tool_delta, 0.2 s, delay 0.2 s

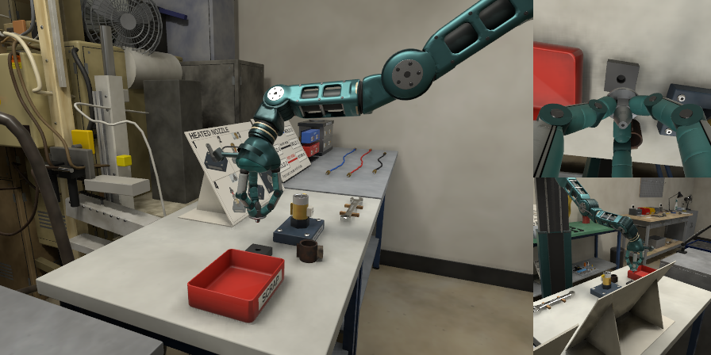R -19 250 733, 0 100 0, 70 0 71, 14, tips 0 -15 152, 15 8 152, -11 7 152. Base. Camera 369, 0 24 97, 100 0 0

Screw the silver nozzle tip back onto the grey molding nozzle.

R504562473507516518487t500512493i484491491m515491490 B500500500
